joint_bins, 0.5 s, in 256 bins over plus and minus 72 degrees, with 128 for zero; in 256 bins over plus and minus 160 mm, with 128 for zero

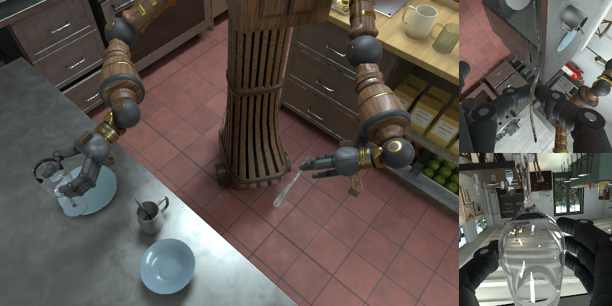R joints 1 56 95 -19 -55 -11, 598 -710 296, 64 -75 -17, 76 65 0, 64, tips 0 -44 145, 23 31 146, 0 37 147, -23 36 147. L joints 56 -11 35 -129 102 -66, 638 -76 211, -33 -78 -53, 30 -62 73, 0, tips 0 8 144, 23 -77 145, 0 -8 146, -23 -78 145. Torso joints 921. Camera 1100 -410 1041, -55 13 -82, 22 98 1

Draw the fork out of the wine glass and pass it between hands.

112 138 129 127 101 152 99 128 128 128 128 128 128 128 128 128 128 128 128 118 129 129 130 123 90 0 128 128 128 128 128 128 128 128 128 128 128 128 128
